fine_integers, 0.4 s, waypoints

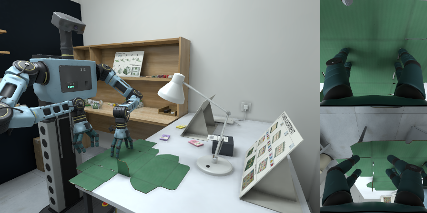R 307 -107 826, 31 0 -95, -2 100 -1, 59, tips 19 -38 131, 19 38 131, -19 38 131, -19 -38 131. L 393 46 766, 0 0 -100, -1 100 0, 109, tips 18 63 132, 19 -62 133, -19 -63 132, -19 61 133. Base. Camera 1018 -640 1212, -48 85 -21, 87 49 1
30689,-10702,82606,-227,28239,-56,5914,1861,-3783,13114,1857,3751,13130,-1857,3756,13133,-1857,-3825,13101,39250,4578,76627,-226,31405,-22,10900,1848,6288,13202,1857,-6231,13257,-1857,-6313,13215,-1857,6085,13299,0,0,0

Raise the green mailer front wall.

25493,-7155,74661,-118,24698,53,5912,1858,-3858,13119,1857,3851,13132,-1857,3852,13134,-1857,-3770,13022,44214,4677,77159,-236,31401,-46,11170,1848,6501,13148,1857,-6541,13086,-1857,-6572,13140,-1857,6515,13141,57,54,-3
